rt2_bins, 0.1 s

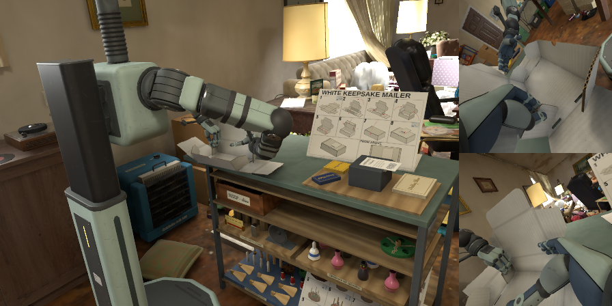R 505 -54 834, -8 98 -20, 100 8 -1, 81, tips 13 -20 98, 17 98 100, 3 99 100, -10 99 97. L 534 136 773, 7 1 -100, -8 100 1, 0, tips 14 -33 104, 18 -44 105, 4 -41 105, -9 -38 101. Base. Camera -503 -949 1283, 68 65 -35, 66 -74 -9

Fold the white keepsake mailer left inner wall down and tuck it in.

0 132 128 127 128 128 128 0 128 128 128 128 128 128 128 128 128 128 128 128 128 128 128 128 128 128 255 128 128 128 128 128 128 128 128 128 128 128 128 128 128 128
